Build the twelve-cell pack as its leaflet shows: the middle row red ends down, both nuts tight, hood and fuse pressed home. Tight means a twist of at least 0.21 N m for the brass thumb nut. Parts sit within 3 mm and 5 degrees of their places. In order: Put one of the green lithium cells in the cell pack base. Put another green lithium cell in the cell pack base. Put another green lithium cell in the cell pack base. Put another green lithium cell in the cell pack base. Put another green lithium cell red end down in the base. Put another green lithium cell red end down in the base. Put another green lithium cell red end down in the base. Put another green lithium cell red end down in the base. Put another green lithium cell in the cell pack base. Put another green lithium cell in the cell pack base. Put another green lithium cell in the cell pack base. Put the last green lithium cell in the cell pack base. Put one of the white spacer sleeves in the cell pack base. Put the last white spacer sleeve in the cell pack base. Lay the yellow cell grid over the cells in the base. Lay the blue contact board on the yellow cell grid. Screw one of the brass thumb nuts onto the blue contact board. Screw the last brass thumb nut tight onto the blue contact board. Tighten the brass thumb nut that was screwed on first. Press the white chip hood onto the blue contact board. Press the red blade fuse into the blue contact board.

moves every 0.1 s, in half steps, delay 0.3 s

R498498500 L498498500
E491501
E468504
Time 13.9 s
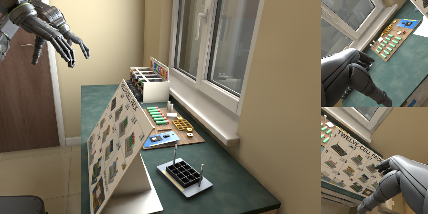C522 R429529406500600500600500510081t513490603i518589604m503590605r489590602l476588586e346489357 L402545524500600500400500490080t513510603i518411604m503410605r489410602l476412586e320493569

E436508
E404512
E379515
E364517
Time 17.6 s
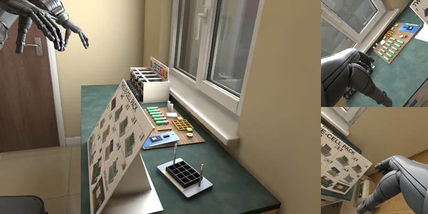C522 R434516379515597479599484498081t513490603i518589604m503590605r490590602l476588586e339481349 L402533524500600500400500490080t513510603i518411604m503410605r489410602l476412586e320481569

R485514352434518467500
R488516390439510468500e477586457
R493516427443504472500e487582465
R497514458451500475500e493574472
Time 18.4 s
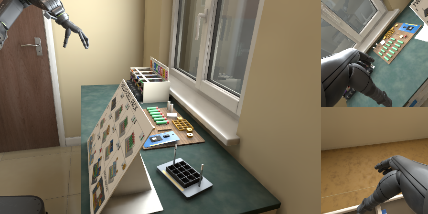C522 R433518328536554424585447503081t513490603i518589604m503590605r490590602l476588586e326505333 L402533524500600500400500490080t513510603i518411604m503410605r489410602l476412586e320481569

hold
R498498503497500498500
R496498502498500499500
hold
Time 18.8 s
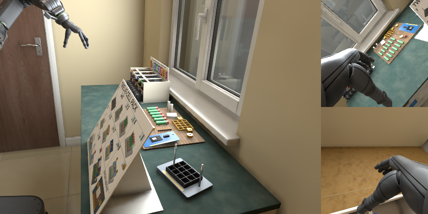C522 R434519327541540418581442511081t513490603i518589604m503590605r490590602l476588586e327511331 L402533524500600500400500490080t513510603i518411604m503410605r489410602l476412586e320481569

hold
R502526497492506504500
R508556493482514507500
R514588488474522511500
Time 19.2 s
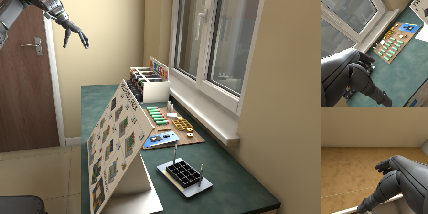C522 R434519327541539418580441512081t513490603i518589604m503590605r490590602l476588586e327511331 L402533524500600500400500490080t513510603i518411604m503410605r489410602l476412586e320481569

R512606481467528513500e559692502
R509618474466534514500e552702517
R505618476465536516500e544676531 L497498500
R495602476474538518500e539638538
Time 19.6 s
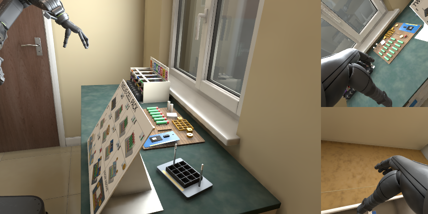C522 R436527326534532412583446512081t513490603i518589604m503590605r490590602l476588586e331520330 L402533524500600500400500490080t513510603i518411604m503410605r489410602l476412586e320481569

R482578474483538519500e530616540
R463538466498540519500e519618550
R446504459512540517500e522640573
R429476451525540514500e541652604
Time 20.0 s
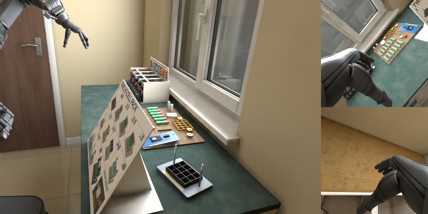C522 R436544320513519403589455503081t513490603i518589604m503590605r490590602l476588586e338548333 L402533524500600500400500490080t513510603i518411604m503410605r489410602l476412586e320481569

R420462446530540513500e573644634
R417456444533538513500e608608656
R417454447533538513500e635560659
R419454448534536511500e648508649
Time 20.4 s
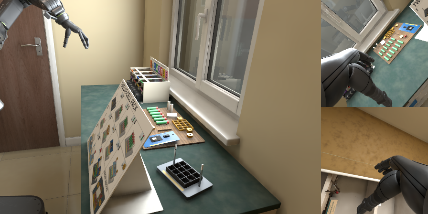C522 R427545314491526404591463481081t513490603i518589604m503590605r490590602l476588586e342569343 L402533524500600500400500490080t513510603i518411604m503410605r489410602l476412586e320481569

R419454451534536511500e647462628
R422452450534536511500e637424600
R422450450534536511500e621398572
R422448450537534511500e606374549
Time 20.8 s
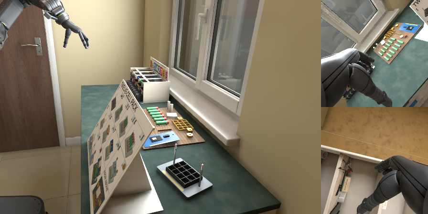C522 R414538305470542414587475457081t513490603i518589604m503590605r490590602l476588586e361582367 L403533524500600500400500490080t513510603i518411604m503410605r489410602l476412586e320481569

R424448454538528509500e590360531
R434450465540514503500e573354523
R449456478538496496500e559354525
R468464493534480488500e546364532
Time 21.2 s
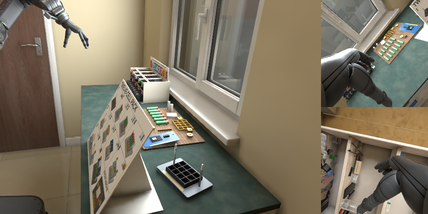C522 R401532298452555432578491438081t513490603i518589604m503590605r490590602l476588586e381568380 L402533524500600500400500490080t513510603i518411604m503410605r489410602l476412586e320481569

R485474503528468483500e535370540
R497482513525462481500e526378545
R505488519521460479500e516382545
R509492522520460477500e506384538 Le503498500
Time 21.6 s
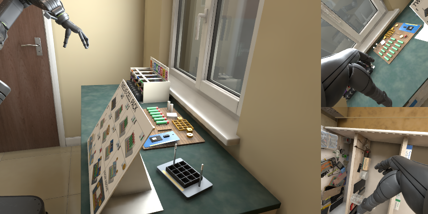C522 R394526295452567443578502437081t513490603i518589604m503590605r490590602l476588586e392546385 L402533524500600500400500490080t513510603i518411604m503410605r489410602l476412586e320481569

R511494521519458479500e497386530
R511496521517458478500e489390521
R513494520517458478500e479386514
R511494519516462479500e474394508
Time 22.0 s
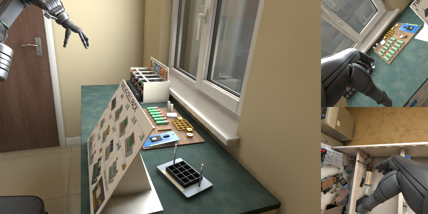C522 R395525297472578444590500456081t513490603i518589604m503590605r490590602l476588586e395526391 L403533524500600500400500490080t513510603i518411604m503410605r489410602l476412586e320480569

R509496517513468483500e472408504
R506496512509478489500e479438501
hold
hold
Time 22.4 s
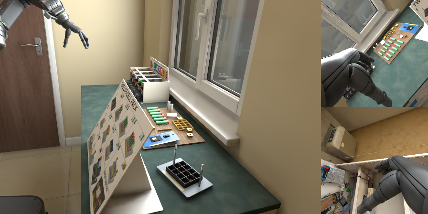C522 R398524301496586449597492479081t513490603i518589604m503590605r490590602l476588586e392509394 L402533524500600500400500490080t513510603i518411604m503410605r489410602l476412586e320481569

hold
hold
hold
R497498500
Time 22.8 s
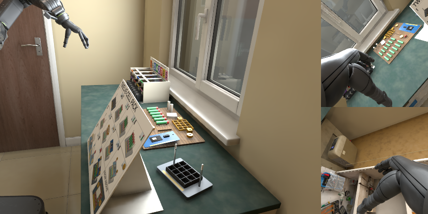C522 R399524302503587451598489486081t513490603i518589604m503590605r490590602l476588586e390501394 L402533524500600500400500490080t513510603i518411604m503410605r489410602l476412586e320481569

hold
R497498500
R496498502
hold
hold
R497498500
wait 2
Rt504502501i500502499
Rt528520501i501511495m500507499r500503499
R497498500t548546491i503519490m500517496r499510496l498503498
Rt544567474i504527480m500532486r497520490l495508494
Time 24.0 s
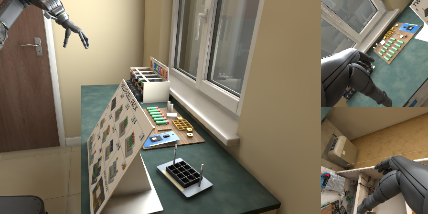C522 R399524302503587451598489486081t513490603i518589604m503590605r490590602l476588586e390501394 L402533524500600500400500490080t513510603i518411604m503410605r489410602l476412586e320481569

Rt512573461m500529483r497522487l492514488
Rt487555468m500515490l492513488
Rt481530482m500507493r499508493
Rt491510494i500500499m500502498
